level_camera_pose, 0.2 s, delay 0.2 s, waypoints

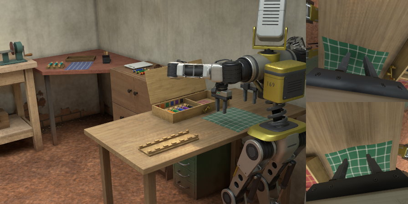R 543 752 2182, 0 100 0, 62 0 -78, 55. L 349 751 2027, 0 100 0, -62 0 78, 40. Base. Camera 833, -1 32 95, 100 4 0
R636688795500600500562500422055 L587688757500600500438500578040 B500500500

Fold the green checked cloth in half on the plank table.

R636688795499600500562501422043
